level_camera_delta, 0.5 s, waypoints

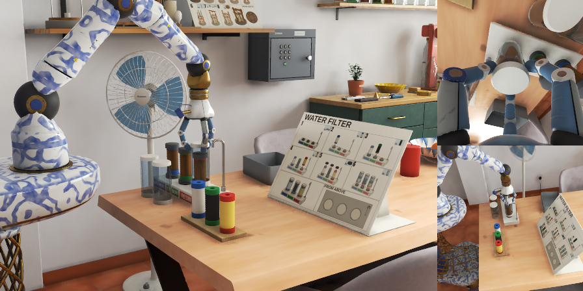R -60 344 1656, 1 100 0, -36 0 93, 51, tips 0 -33 146, 29 17 146, -30 17 146. Base. Camera 519, 0 20 98, 100 0 0

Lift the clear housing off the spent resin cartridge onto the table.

R496378496500511500485t500527488i464480479m536479479
